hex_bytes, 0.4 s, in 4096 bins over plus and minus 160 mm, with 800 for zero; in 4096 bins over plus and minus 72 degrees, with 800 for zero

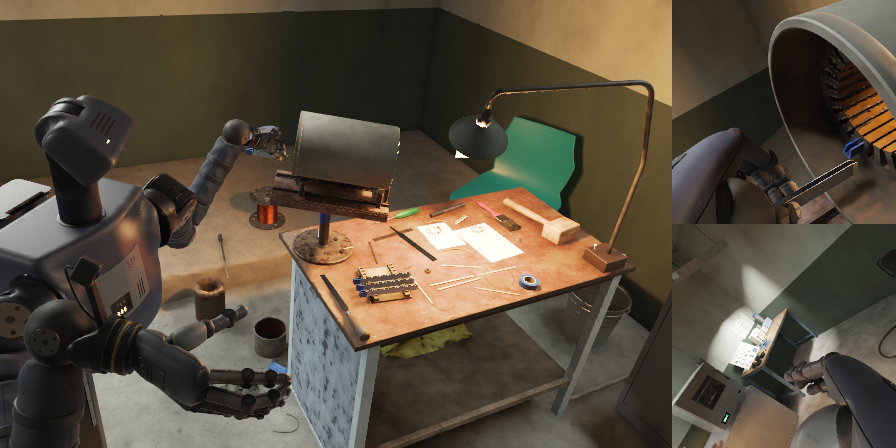R -54 492 498, 86 10 51, 50 10 -86, 96, tips 15 -12 123, 21 106 124, 4 106 125, -13 107 122, -28 104 102. L -110 783 1604, 37 88 29, -23 39 -89, 3, tips 15 -38 124, 21 -56 125, 4 -55 125, -13 -52 122, -28 -52 110. Base. Camera 1135, 4 54 84, 100 -7 0

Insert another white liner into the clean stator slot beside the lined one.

80080080080080080000080080080080080080080080080080080080080080080085B7E882E8097F47FDFFF800800800800800800800800800800800800800800800800800800
